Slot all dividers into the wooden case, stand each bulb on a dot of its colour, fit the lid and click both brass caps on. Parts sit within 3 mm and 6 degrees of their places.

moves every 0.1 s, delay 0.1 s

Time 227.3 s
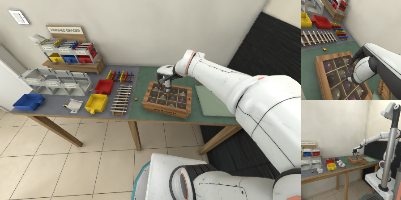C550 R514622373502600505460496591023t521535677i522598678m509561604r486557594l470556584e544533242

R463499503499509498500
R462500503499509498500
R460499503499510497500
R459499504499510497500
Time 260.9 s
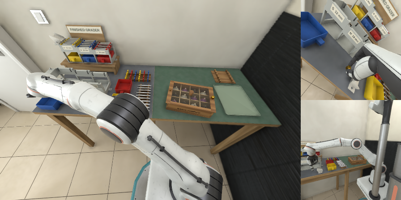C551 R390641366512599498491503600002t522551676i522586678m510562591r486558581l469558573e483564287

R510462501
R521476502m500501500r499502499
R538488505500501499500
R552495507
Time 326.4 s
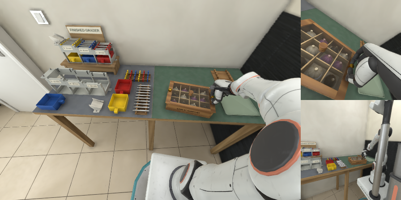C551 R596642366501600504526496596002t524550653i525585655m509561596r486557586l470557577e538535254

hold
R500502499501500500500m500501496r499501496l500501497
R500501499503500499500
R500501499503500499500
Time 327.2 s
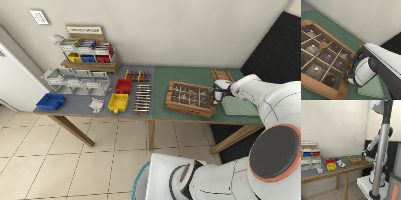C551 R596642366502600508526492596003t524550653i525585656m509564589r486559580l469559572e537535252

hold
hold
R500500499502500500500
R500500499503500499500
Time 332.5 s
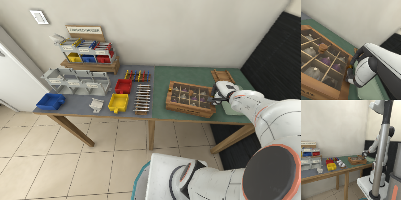C551 R597640367508595529525470592005t524548656i526584655m509564589r485561580l469559573e533536247

R500494500t500496500i500503500
R500488500t500491501i499506500m500499503r500499502l500499502
R500486500501500503500t500489500i498511501m500499508r500500505
R500490500500501507500t500490500i498510501m500499508r500499506l501498504
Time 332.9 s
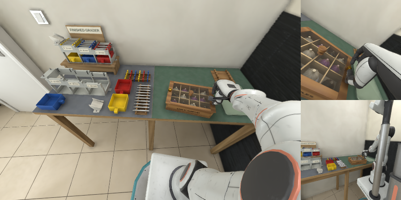C551 R596636367506595530525470592017t524539656i525591656m509563592r485560582l468559574e531536246

R502496500498501513500t500495500m500500509r501495506l502497508
R502499500497501518500t500499499i499503500m500499508r501496506
R502501499496502520500m500499507r500498505l500500504
R502501500496502521500r500500503l500500503
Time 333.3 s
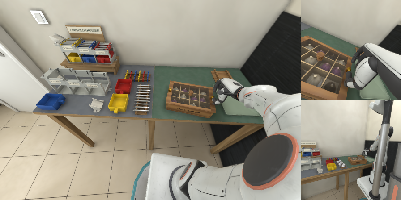C551 R596635367484595526533480592024t524535655i524598656m509562603r486556590l469556582e535535251

R502501500496502521500r500500503
R502502500497502521500m500500501r500501502
R502502500499503521500r500501502l501500501
R501502499501503521500
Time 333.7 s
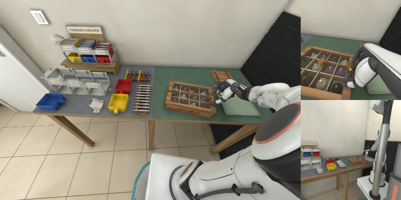C551 R595635367456586524540495591024t524535655i524598656m509562605r486557593l470556584e545535260

R501502499504504520500
R501502499508505519500
R500503498510506518500
R500503498510506517500
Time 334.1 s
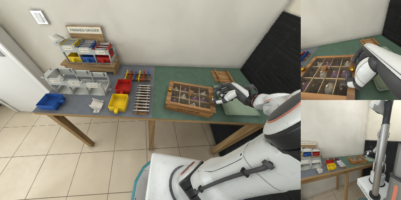C551 R594635367435568535547499588024t524535655i524598656m509562605r486557593l470556584e553537265

R500503499510506518500
R499503500509506518500
R499503500507505514500
R499502499505503509500
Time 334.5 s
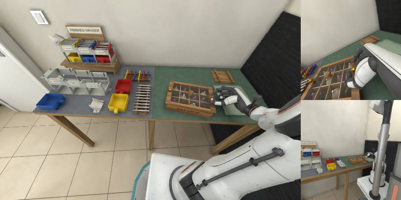C551 R593635368425545549555500584024t524535655i524598656m509562605r486557593l470556584e562539269

R499501499502501505500
hold
R499499500500500500500
hold
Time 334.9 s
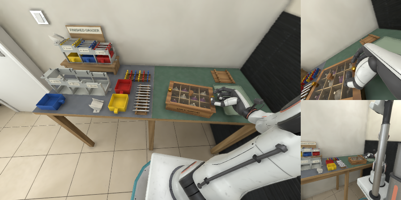C551 R593635368424540551556500583024t524535655i524598656m509562605r486557593l470556584e563540270

hold
hold
R500504500
R500508500
R500509500
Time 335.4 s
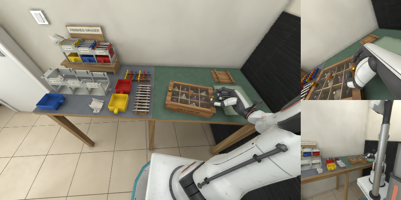C551 R593637368424541551556500583024t524535655i524598656m509562605r486557593l470556584e565540270

R500508500
R500505500
hold
hold
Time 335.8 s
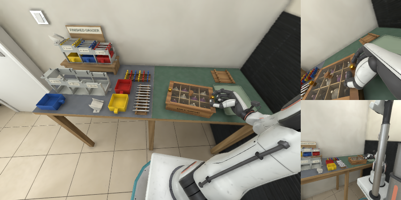C551 R593639368424541551556500583024t524535655i524598656m509562605r486557593l470556584e566541271

R499501500
R499502500
R500502500
hold
hold
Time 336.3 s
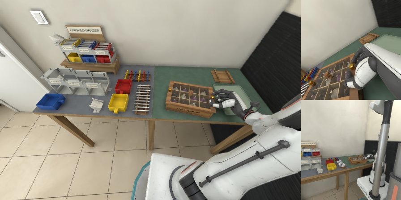C551 R593640368424541551556500583024t524535655i524598656m509562605r486557593l470556584e567541272

Rt499500499
hold
R499500499
Rt499504500i500498500
Rt500506500i501495500
R500501500
Ri501495500
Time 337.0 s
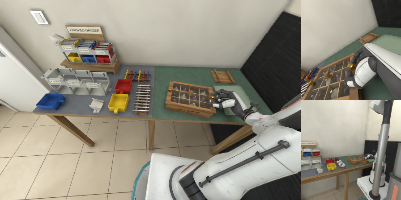C551 R593640368424541551556500583018t525539654i524594656m509562605r486557593l470556584e567541272

Rt499502500i500495500
hold
Rt499502500i500495500
Rt499503500i500495500
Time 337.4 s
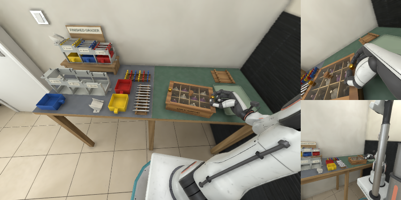C551 R593640368424541551556500583014t525541655i525590656m509562605r486557593l470556584e567541272

Rt499503500
Rt499504500i501495500
Rt499504500i501495500
Rt499504500i500501500
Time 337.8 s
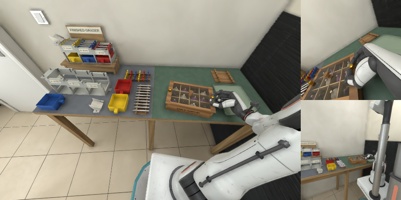C551 R594640368424541551556500583008t526544655i525585657m509562605r486557593l470556584e567541272

Rt499504500i500501500
Rt499504500
Rt499504500
Rt499500499i500499499
Rt499505497i501493497m500500498r500500498l500500499
Rt500511494i502487494m500499495r500500496l500500496
Rt501516492i503484492r500500496l501500496
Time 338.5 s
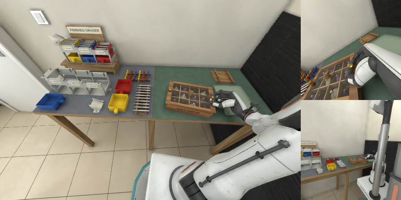C551 R593640368424541551556501583003t526548654i526584656m509562603r486557592l470556583e567541272

Rt500515493m500500495r500500496l501501496
Rt500515494m500500495r500500496l501501496
R500499499r500501496
Rm500500496r500501496l500501497
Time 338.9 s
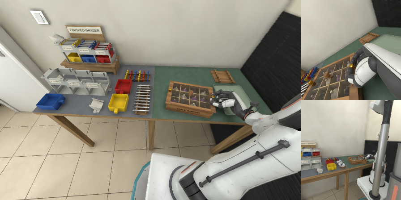C551 R593640368424541551556501583002t526549654i526584656m509561597r486557586l470557578e567541272

Rm500500496r499501496l500501497
R500499499503500499500
R500499499505500497500m500501496r499501497l500501497
hold
